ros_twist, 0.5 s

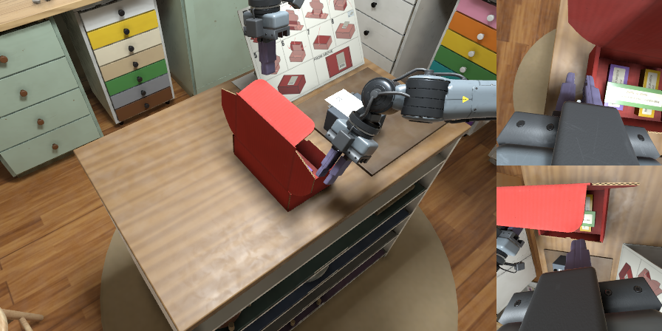R 506 -68 253, 14 32 -94, 18 -94 -29, 0. L 522 175 114, 55 -2 -84, -2 -100 1, 16. Base. Camera 972 489 787, -37 -51 -78, -81 59 0

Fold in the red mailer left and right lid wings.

right_twist: {linear: {x: 0.113, y: -0.158, z: -0.074}, angular: {x: -0.13, y: -0.25, z: 0.29}}
right_gripper: {position: 0.000}
left_twist: {linear: {x: 0.073, y: 0.088, z: 0.087}, angular: {x: -0.13, y: 0.37, z: -0.54}}
left_gripper: {position: 0.000}
cmd_vel: {linear: {x: 0.000, y: 0.000}, angular: {z: 0.000}}
